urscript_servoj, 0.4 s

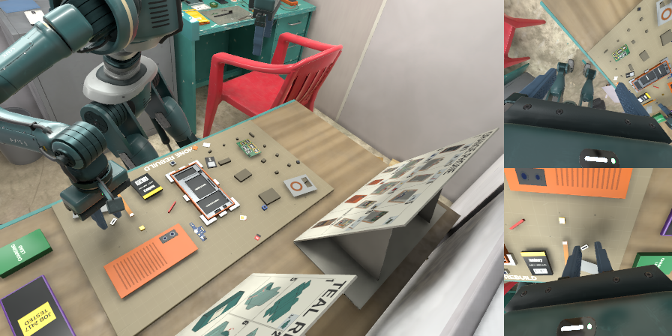R joints -52 56 58 114 72 -99 13, 224 -542 46, 0 0 -100, -32 -95 0, 25. L joints 111 6 -87 83 -70 98 -101, 414 -48 273, 0 0 -100, 0 -100 0, 110. Torso joints 405. Base. Camera 543 -834 614, -9 69 -72, 96 25 12
servoj([-0.8993, 0.9700, 1.0122, 1.9963, 1.2510, -1.7344, 0.2236]) # right
rq_move(196) # right
servoj([1.9416, 0.0985, -1.5124, 1.4411, -1.2142, 1.7069, -1.7620]) # left
rq_move(0) # left
set_torso([0.405])
set_base([0.000, 0.000, 0.0000])

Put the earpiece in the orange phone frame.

servoj([-0.9313, 0.9328, 1.0129, 2.0487, 1.2374, -1.7192, -0.0703]) # right
servoj([1.9414, 0.0987, -1.5125, 1.4420, -1.2146, 1.7063, -1.7615]) # left
set_base([0.000, 0.000, 0.0001])
